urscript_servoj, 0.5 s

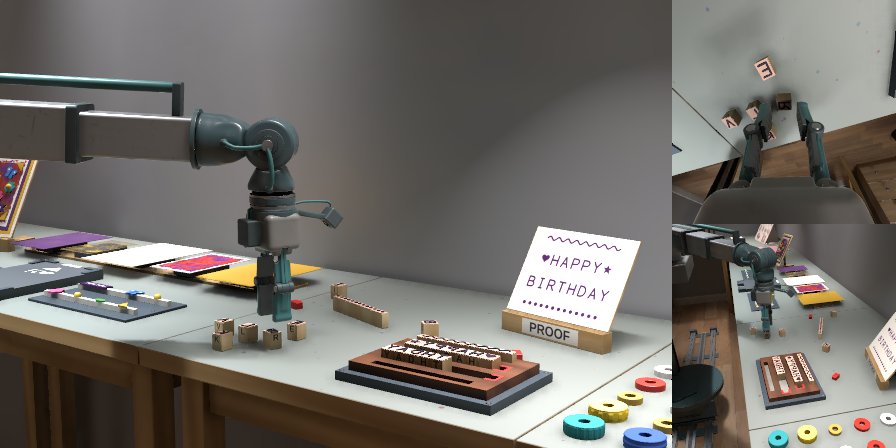R joints 56 87 136 136 0 -87 -35, 460 -606 57, 0 0 -100, -35 -94 0, 33. Torso joints 635. Base. Camera -551 -1499 381, 78 61 -15, 61 -79 0
servoj([0.9751, 1.5159, 0.136, 0.136, -0.0021, -1.5146, -0.6135])
rq_move(168)
set_torso([0.635])
set_base([0.000, 0.000, 0.0000])

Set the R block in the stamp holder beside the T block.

servoj([0.9753, 1.4915, 0.137, 0.137, -0.0013, -1.4904, -0.5978])
